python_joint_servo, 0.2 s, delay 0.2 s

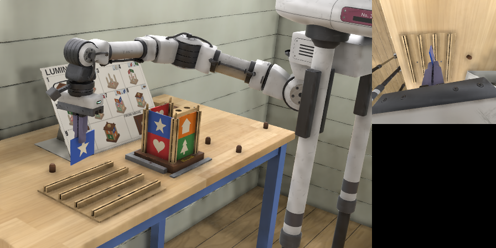R joints -26 102 -91 68 -78 93 -14, 545 552 1005, -1 1 -100, 95 31 -1, 2. Torso joints 645. Base. Camera -516 1288 1509, 64 -69 -33, -71 -70 7
arm.servo_j([-0.462, 1.775, -1.585, 1.179, -1.365, 1.622, -0.241])
arm.gripper.move(0.002)
torso.move(0.645)
base.move(0.000, 0.000, 0.000)

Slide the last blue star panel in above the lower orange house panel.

arm.servo_j([-0.191, 1.821, -1.476, 1.525, -1.302, 1.657, -0.424])
arm.gripper.move(0.000)
